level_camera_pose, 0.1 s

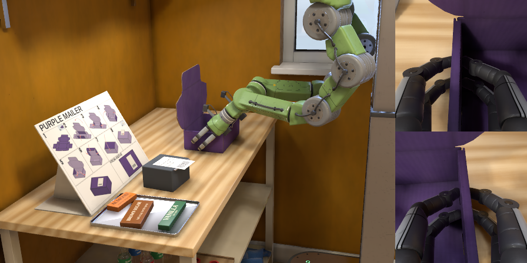R 58 623 1998, -66 69 31, 39 -4 92, 4, tips 19 -6 144, 18 14 144, -18 15 144, -18 -7 141. L -19 625 1789, -68 70 21, 33 4 94, 4, tips 19 5 144, 18 -15 144, -18 -14 144, -18 8 142. Base. Camera 656, -1 31 95, 100 4 0
R514656749434569531539496592004t500500500i500500500m500500500r500500500 L495656697432570521533504594004t500500500i500500500m500500500r500500500 B500500500

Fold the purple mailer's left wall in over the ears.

R515656750435569531540497592000t500513493i500488495m500485494r500502500 L495657697432570522533503594000t500489494i500514494m500513494r500495498 B500505500
